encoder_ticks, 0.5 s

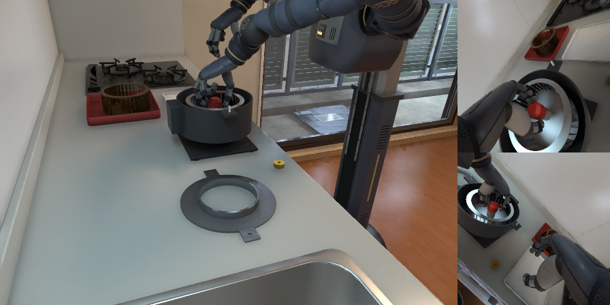R joints 118 50 -108 139 -113 72 -97, 416 -125 206, 0 0 -100, 98 22 0, 46, tips 15 16 124, 24 77 125, 7 77 125, -10 40 66, -22 39 60. L joints 112 40 -123 116 65 -41 57, 518 99 123, -1 0 -100, -84 54 1, 42, tips 15 -19 124, 24 -75 126, 6 -76 126, -10 -40 66, -22 -39 59. Torso joints 695. Base. Camera 785 979 454, -29 -83 -47, -95 32 2
3390,2615,824,3635,767,2863,941,46,15,16,124,24,77,125,7,77,125,-10,40,66,-22,39,60,3324,2508,647,3365,2790,1587,2691,42,15,-19,124,24,-75,126,6,-76,126,-10,-40,66,-22,-39,59,695,0,0,2048

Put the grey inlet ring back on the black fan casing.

3389,2614,824,3635,765,2863,943,46,15,16,124,24,78,125,7,77,125,-10,40,66,-21,39,59,3214,2368,796,3348,2723,1066,3347,42,15,-19,124,24,-76,126,6,-76,126,-10,-40,66,-21,-39,59,696,0,0,2048
